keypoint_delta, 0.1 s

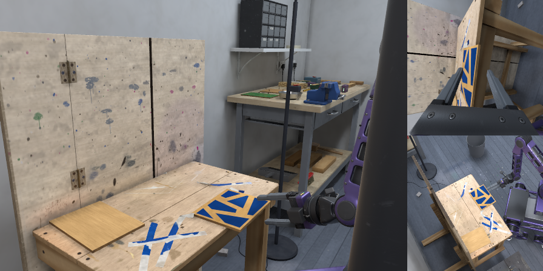R 174 423 800, -63 37 69, 33 93 -19, 58. Camera 436, 0 26 97, 100 -1 0

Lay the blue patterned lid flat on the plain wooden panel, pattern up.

R479499520500505498497497500
